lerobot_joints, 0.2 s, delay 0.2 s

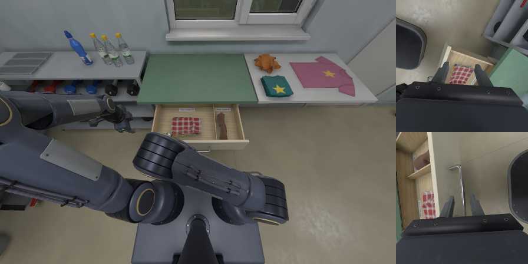R joints -76 83 -18 107 -50 35 32, 327 26 714, 48 -42 -77, -85 0 -53, 36. L joints -8 11 -30 120 -15 30 -82, 402 341 912, 26 0 -96, 91 34 25, 60. Torso joints 484. Base. Head 0 60. Camera 38 2 1481, 50 0 -87, 0 -100 0
{"right_j1.pos": -75.9, "right_j2.pos": 82.7, "right_j3.pos": -18.2, "right_j4.pos": 107.0, "right_j5.pos": -49.8, "right_j6.pos": 34.8, "right_j7.pos": 31.7, "right_grip.pos": 32, "left_j1.pos": -8.3, "left_j2.pos": 11.2, "left_j3.pos": -30.4, "left_j4.pos": 119.6, "left_j5.pos": -14.5, "left_j6.pos": 29.7, "left_j7.pos": -82.0, "left_grip.pos": 55, "t1.pos": 484.3, "forward.pos": 0.0, "left.pos": 0.0, "turn_left.pos": 0.0, "pan.pos": 0.0, "tilt.pos": 60.2}

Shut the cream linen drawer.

{"right_j1.pos": -75.5, "right_j2.pos": 83.6, "right_j3.pos": -18.7, "right_j4.pos": 106.6, "right_j5.pos": -50.2, "right_j6.pos": 34.0, "right_j7.pos": 31.9, "right_grip.pos": 29, "left_j1.pos": -8.3, "left_j2.pos": 11.2, "left_j3.pos": -30.4, "left_j4.pos": 119.6, "left_j5.pos": -14.5, "left_j6.pos": 29.7, "left_j7.pos": -82.0, "left_grip.pos": 55, "t1.pos": 484.3, "forward.pos": 0.0, "left.pos": 0.0, "turn_left.pos": 0.0, "pan.pos": 0.0, "tilt.pos": 60.2}
